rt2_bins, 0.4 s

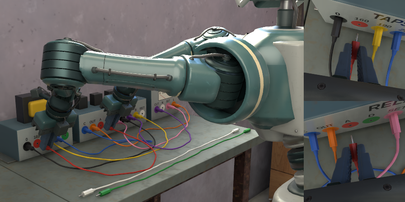R 573 81 836, 49 2 -87, 1 -100 -2, 12. L 571 320 835, 50 1 -86, 2 -100 -1, 11. Base. Camera -443 943 1253, 67 -70 -24, -72 -69 0

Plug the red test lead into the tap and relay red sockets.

0 135 127 128 128 128 128 255 134 129 129 128 128 128 255 128 128 128
